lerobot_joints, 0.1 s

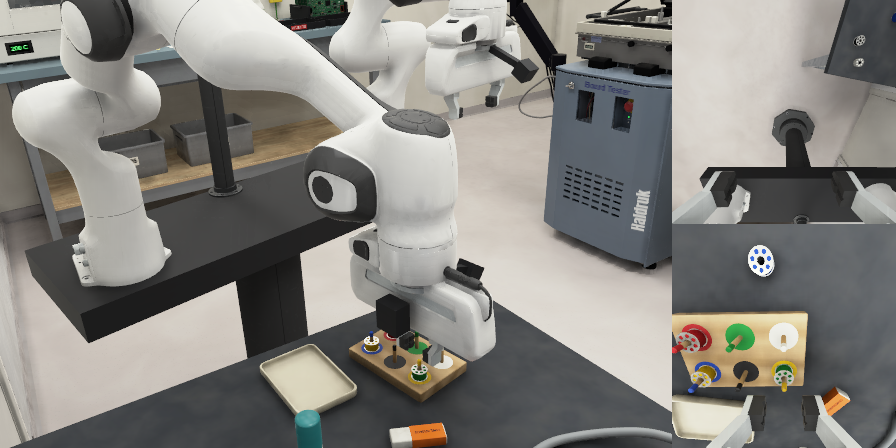R joints 0 43 10 87 -8 51 -77, 765 -258 63, 0 0 -100, 100 0 0, 29. L joints 22 3 6 117 0 60 28, 558 100 256, 0 0 -100, 0 -100 0, 80. Camera 1193 -709 516, -71 56 -42, 64 77 -6
{"right_j1.pos": 0.4, "right_j2.pos": 43.1, "right_j3.pos": 9.7, "right_j4.pos": 86.7, "right_j5.pos": -8.4, "right_j6.pos": 50.7, "right_j7.pos": -77.1, "right_grip.pos": 37, "left_j1.pos": 21.7, "left_j2.pos": 3.2, "left_j3.pos": 6.0, "left_j4.pos": 116.9, "left_j5.pos": -0.4, "left_j6.pos": 59.9, "left_j7.pos": 27.9, "left_grip.pos": 100}

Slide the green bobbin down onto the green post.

{"right_j1.pos": 0.5, "right_j2.pos": 43.9, "right_j3.pos": 9.6, "right_j4.pos": 86.4, "right_j5.pos": -8.6, "right_j6.pos": 50.2, "right_j7.pos": -77.0, "right_grip.pos": 37, "left_j1.pos": 21.7, "left_j2.pos": 3.3, "left_j3.pos": 6.0, "left_j4.pos": 116.8, "left_j5.pos": -0.4, "left_j6.pos": 59.9, "left_j7.pos": 27.9, "left_grip.pos": 100}
